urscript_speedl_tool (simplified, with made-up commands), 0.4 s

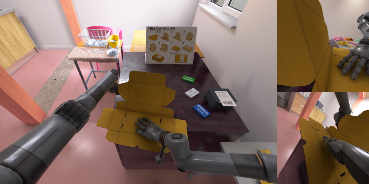R 55 646 285, -13 98 16, -59 -20 78, 28, tips 58 103 74, 33 142 97, 6 154 101, -22 143 98. L -5 594 446, 36 73 -58, -92 17 -35, 28, tips 58 -103 74, 33 -143 96, 6 -153 102, -22 -144 98. Base. Head 0 46. Camera 1476, 0 72 70, 100 0 0

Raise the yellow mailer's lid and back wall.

right: speedl(in_tool([0.000, 0.000, 0.000, 0.00, 0.00, 0.00]), a=5)
right: rq_move(192)
right: set_thumb([0.000, 0.000, 0.000])
right: set_index([0.000, 0.002, -0.003])
right: set_middle([0.000, -0.010, 0.008])
right: set_ring([-0.002, 0.002, -0.001])
left: speedl(in_tool([0.110, 0.051, 0.034, -0.23, 0.55, -0.06]), a=5)
left: rq_move(184)
left: set_thumb([-0.008, -0.005, 0.002])
left: set_index([0.000, 0.000, 0.000])
left: set_middle([0.000, 0.000, 0.000])
left: set_ring([0.000, 0.000, 0.000])
set_base([0.000, 0.000, 0.000])
set_head([0.00, 0.00])
